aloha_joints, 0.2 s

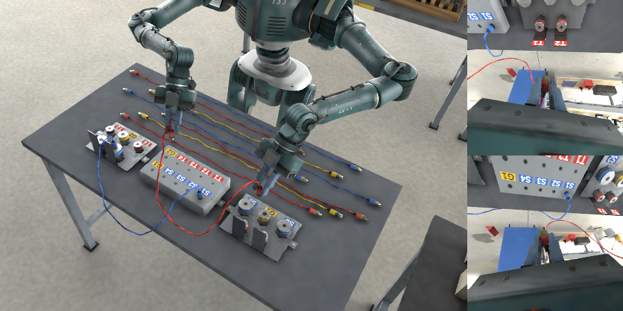R joints 75 20 -72 92 51 -78 46, 579 -12 264, 53 20 -82, -37 93 -1, 15. L joints 90 58 -93 90 77 -55 22, 610 310 261, 55 -13 -82, 25 97 1, 16. Torso joints 493. Base. Camera 1171 571 1069, -57 -35 -74, -55 83 3
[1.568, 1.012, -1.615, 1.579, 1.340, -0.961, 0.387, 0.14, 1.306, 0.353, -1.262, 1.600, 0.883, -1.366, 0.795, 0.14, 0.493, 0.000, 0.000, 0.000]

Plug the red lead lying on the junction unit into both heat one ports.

[1.490, 0.995, -1.661, 1.640, 1.161, -0.855, 0.587, 0.00, 1.233, 0.227, -1.343, 1.580, 0.705, -1.340, 0.967, 0.00, 0.493, 0.000, 0.000, 0.000]
